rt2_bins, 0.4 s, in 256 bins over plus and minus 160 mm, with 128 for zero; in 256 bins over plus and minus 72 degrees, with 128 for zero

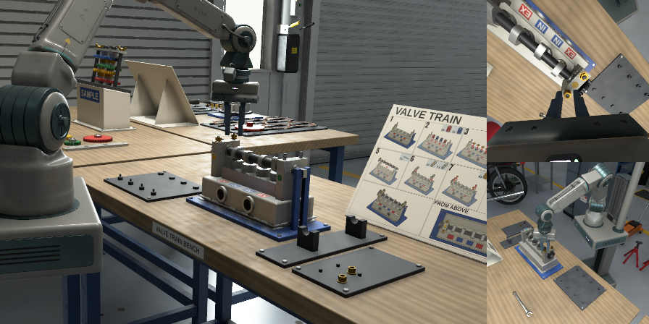R 538 276 1003, 0 0 -100, -91 42 0, 21. Base. Camera 50 -1123 1244, 34 92 -21, 94 -34 4

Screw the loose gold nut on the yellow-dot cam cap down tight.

0 129 127 128 128 128 128 202 128 128 128
